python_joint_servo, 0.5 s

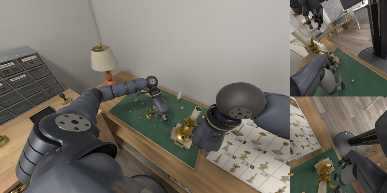R joints 94 18 -81 121 96 -97 -107, 382 -1 245, 55 30 -78, -67 -39 -63, 12, tips 15 28 125, 15 66 126, 7 44 74, -10 40 66, -21 39 59. L joints 43 52 -49 99 108 -83 -67, 421 195 91, -16 -10 -98, 23 96 -13, 13, tips 17 -27 106, 18 -67 108, 6 -43 74, -10 -40 66, -21 -39 59. Torso joints 659. Base. Camera 113 51 613, 55 44 -71, 63 -78 0
right.servo_j([1.638, 0.320, -1.420, 2.108, 1.677, -1.687, -1.865])
right.gripper.move(0.012)
right.move_thumb(0.015, 0.028, 0.125)
right.move_index(0.015, 0.066, 0.126)
right.move_middle(0.007, 0.044, 0.074)
right.move_ring(-0.010, 0.040, 0.066)
right.move_little(-0.021, 0.039, 0.059)
left.servo_j([0.748, 0.908, -0.853, 1.722, 1.877, -1.456, -1.162])
left.gripper.move(0.013)
left.move_thumb(0.017, -0.027, 0.106)
left.move_index(0.018, -0.067, 0.108)
left.move_middle(0.006, -0.043, 0.074)
left.move_ring(-0.010, -0.040, 0.066)
left.move_little(-0.021, -0.039, 0.059)
torso.move(0.659)
base.move(0.000, 0.000, 0.000)

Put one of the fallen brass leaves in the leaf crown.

right.servo_j([1.640, 0.320, -1.419, 2.108, 1.679, -1.688, -1.865])
right.move_thumb(0.015, 0.028, 0.124)
right.move_index(0.015, 0.065, 0.126)
right.move_middle(0.006, 0.044, 0.074)
right.move_little(-0.022, 0.039, 0.059)
left.servo_j([0.804, 0.876, -0.929, 1.691, 1.829, -1.578, -1.500])
left.move_middle(0.007, -0.043, 0.074)
left.move_ring(-0.010, -0.040, 0.065)
